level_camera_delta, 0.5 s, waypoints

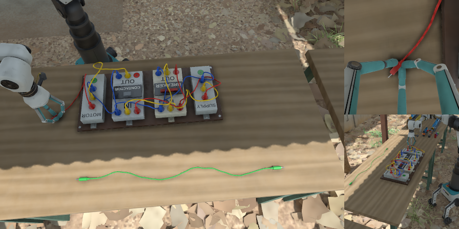R -489 866 421, 0 100 0, 81 0 -58, 5, tips 0 -15 198, 5 3 198, -4 4 198. Base. Camera 876, -2 90 44, 100 2 0

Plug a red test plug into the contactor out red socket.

R507452502498489502499t500517495i484489493m514490494 B500500500
